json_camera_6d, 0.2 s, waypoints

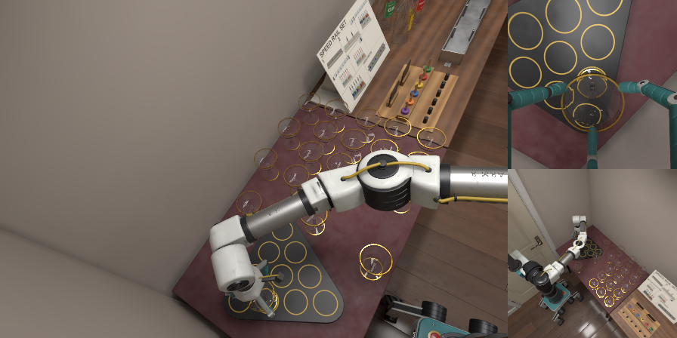R 16 358 892, 20 51 83, -42 81 -40, 80, tips 0 -46 199, 40 24 199, -40 23 199. Base. Camera 1069, -20 -51 -83
{"arm": {"position": [0.016, 0.358, 0.892], "rotation": [0.884, 0.268, -0.382, -0.420, 0.814, -0.401], "gripper": 0.080, "thumb": [0.000, -0.046, 0.199], "index": [0.040, 0.024, 0.199], "middle": [-0.040, 0.023, 0.199]}, "base": [0.000, 0.000, 0.000]}

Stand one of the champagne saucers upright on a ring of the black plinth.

{"arm": {"position": [0.017, 0.360, 0.896], "rotation": [0.885, 0.268, -0.381, -0.419, 0.815, -0.401], "gripper": 0.065, "thumb": [0.000, -0.031, 0.197], "index": [0.019, 0.011, 0.195], "middle": [-0.018, 0.011, 0.195]}, "base": [0.000, 0.000, 0.000]}
